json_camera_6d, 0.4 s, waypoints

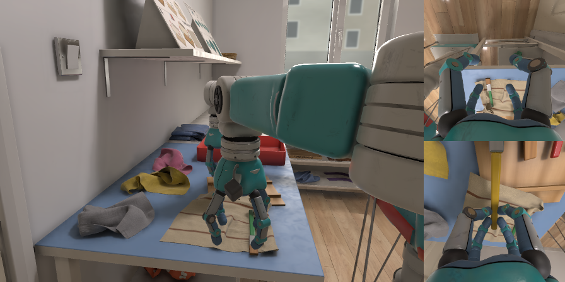R 22 87 806, -1 98 20, 70 14 -70, 15, tips 0 -14 123, 15 0 123, 0 14 123, -14 0 123. L 43 146 485, 0 97 24, -82 14 -55, 69, tips 0 42 123, 41 0 123, 0 -41 123, -41 0 123. Base. Camera 371, 0 -97 -24
{"right": {"position": [0.022, 0.087, 0.806], "rotation": [0.715, -0.133, 0.686, 0.699, 0.145, -0.701], "gripper": 0.015, "thumb": [0.000, -0.014, 0.123], "index": [0.015, 0.000, 0.123], "middle": [0.000, 0.014, 0.123], "ring": [-0.014, 0.000, 0.123]}, "left": {"position": [0.043, 0.146, 0.485], "rotation": [0.567, 0.198, -0.799, -0.824, 0.136, -0.551], "gripper": 0.069, "thumb": [0.000, 0.042, 0.123], "index": [0.041, 0.000, 0.123], "middle": [0.000, -0.041, 0.123], "ring": [-0.041, 0.000, 0.123]}, "base": [0.000, 0.000, 0.000]}

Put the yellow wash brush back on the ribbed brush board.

{"right": {"position": [0.012, 0.097, 0.886], "rotation": [0.668, -0.133, 0.732, 0.744, 0.125, -0.657], "gripper": 0.000, "thumb": [0.000, -0.004, 0.118], "index": [0.000, 0.000, 0.116], "middle": [0.000, 0.000, 0.116], "ring": [0.000, 0.000, 0.116]}, "left": {"position": [0.043, 0.146, 0.484], "rotation": [0.567, 0.198, -0.799, -0.824, 0.136, -0.551], "gripper": 0.070, "thumb": [0.000, 0.042, 0.123], "index": [0.042, 0.000, 0.123], "middle": [0.000, -0.042, 0.123], "ring": [-0.042, 0.000, 0.123]}, "base": [0.000, 0.000, 0.000]}
